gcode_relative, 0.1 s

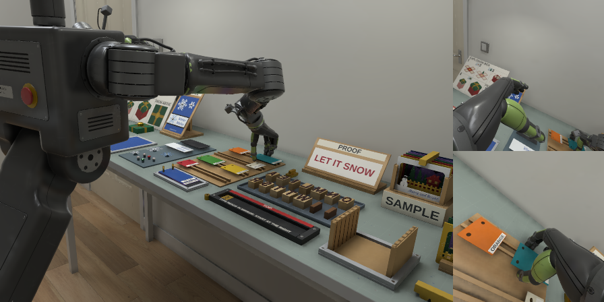R 658 -219 841, 1 -1 -100, 96 -26 1, 55, tips 15 12 125, 24 81 126, 6 81 126, -10 40 66, -21 39 59. L 495 151 1175, 51 -69 -51, -86 -43 -26, 96, tips 15 12 123, 21 -106 124, 4 -106 125, -13 -107 122, -28 -104 102. Base. Camera -461 -714 1229, 83 48 -30, 51 -86 4

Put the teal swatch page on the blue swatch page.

T1 G91 G1 X0.0 Y0.0 Z0.0 A0.0 B0.0 C0.0 S52.2
T1 M100 (thumb) 0.0 -1.5 0.0
T1 M100 (index) 0.0 -1.8 0.0
T1 M100 (middle) 0.0 1.0 -0.5
